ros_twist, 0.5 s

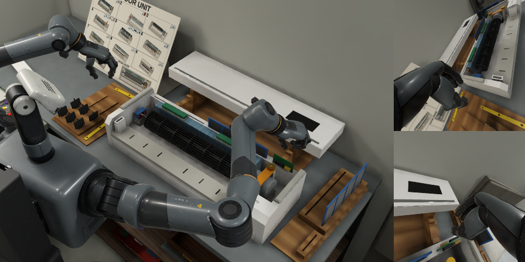R 587 -497 199, 18 -4 -98, 59 -80 13, 24, tips 17 26 124, 25 67 124, 6 67 124, -13 40 67. L 514 209 255, 3 0 -100, -66 75 -2, 35, tips 17 -21 124, 26 -73 125, 6 -73 124, -13 -41 66. Base. Camera -378 -718 1165, 62 37 -69, 51 -86 0

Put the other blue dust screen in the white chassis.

right_twist: {linear: {x: 0.000, y: -0.188, z: -0.006}, angular: {x: 0.06, y: -0.09, z: -0.71}}
right_gripper: {position: 0.024}
right_thumb: {thumb_x: 0.000, thumb_y: 0.000, thumb_z: 0.000}
right_index: {index_x: 0.000, index_y: 0.000, index_z: 0.000}
right_middle: {middle_x: 0.000, middle_y: 0.000, middle_z: 0.000}
right_ring: {ring_x: 0.000, ring_y: 0.000, ring_z: 0.000}
left_twist: {linear: {x: 0.000, y: 0.000, z: 0.000}, angular: {x: 0.00, y: 0.00, z: 0.00}}
left_gripper: {position: 0.036}
left_thumb: {thumb_x: 0.000, thumb_y: 0.000, thumb_z: 0.000}
left_index: {index_x: 0.000, index_y: 0.000, index_z: 0.000}
left_middle: {middle_x: 0.000, middle_y: 0.000, middle_z: 0.000}
left_ring: {ring_x: 0.000, ring_y: 0.000, ring_z: 0.000}
cmd_vel: {linear: {x: 0.000, y: 0.000}, angular: {z: 0.000}}
